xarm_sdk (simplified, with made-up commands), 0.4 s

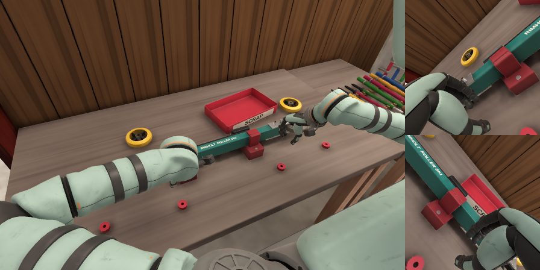R 438 -204 112, 0 0 -100, 100 9 0, 30, tips 12 18 104, 18 60 105, 3 61 105. L 439 204 111, 0 0 -100, -98 -20 0, 30, tips 12 -18 104, 18 -61 106, 3 -60 105. Base. Camera 39 285 636, 67 -31 -67, -41 -91 1
right.set_servo_cartesian([437.7, -204.3, 111.8, -180.0, -0.2, 95.2])
right.set_gripper_position(312)
right.move_thumb(12.1, 18.3, 104.3)
right.move_index(17.6, 60.4, 105.3)
right.move_middle(3.2, 60.6, 105.0)
left.set_servo_cartesian([439.4, 204.3, 110.5, 179.9, 0.0, -78.7])
left.set_gripper_position(313)
left.move_thumb(12.4, -18.3, 104.5)
left.move_index(18.3, -60.9, 105.6)
left.move_middle(3.1, -60.2, 105.2)
base.move(0.0, 0.0, 0.0)

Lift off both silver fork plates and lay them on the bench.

right.set_servo_cartesian([508.3, -258.0, 134.4, -179.8, -0.2, 91.6])
right.move_thumb(12.2, 18.8, 104.3)
right.move_index(17.4, 60.3, 105.3)
right.move_middle(3.2, 60.4, 105.0)
left.set_servo_cartesian([510.4, 257.4, 133.9, 179.7, 0.1, -86.6])
left.set_gripper_position(314)
left.move_thumb(12.5, -18.6, 104.5)
left.move_index(17.3, -60.9, 105.6)
left.move_middle(3.2, -59.6, 105.1)
base.move(-0.1, 0.2, 0.0)
